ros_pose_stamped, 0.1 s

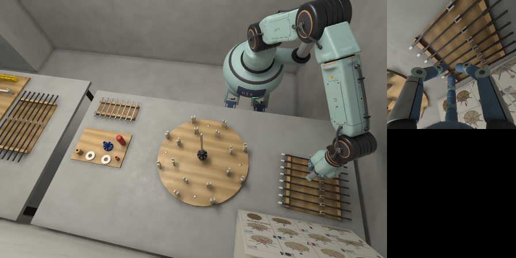R 484 237 120, 1 0 -100, 95 32 1, 19, tips 0 -18 147, 15 9 147, -15 9 147. Base. Camera 795 -116 929, -46 -14 -88, -19 98 -5
pose: {position: {x: 0.4844, y: 0.2366, z: 0.1195}, orientation: {x: 0.581, y: 0.814, z: 0.001, w: 0.004}}
gripper: {position: 0.0189}
thumb: {thumb_x: 0.0000, thumb_y: -0.0178, thumb_z: 0.1469}
index: {index_x: 0.0149, index_y: 0.0086, index_z: 0.1467}
middle: {middle_x: -0.0150, middle_y: 0.0087, middle_z: 0.1467}
base: {forward: 0.0000, left: 0.0000, turn_left: 0.000}

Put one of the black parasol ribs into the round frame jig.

pose: {position: {x: 0.5116, y: 0.2403, z: 0.1112}, orientation: {x: 0.616, y: 0.788, z: 0.001, w: 0.004}}
gripper: {position: 0.0190}
thumb: {thumb_x: 0.0000, thumb_y: -0.0182, thumb_z: 0.1467}
index: {index_x: 0.0148, index_y: 0.0087, index_z: 0.1470}
middle: {middle_x: -0.0153, middle_y: 0.0089, middle_z: 0.1468}
base: {forward: 0.0000, left: 0.0002, turn_left: 0.000}
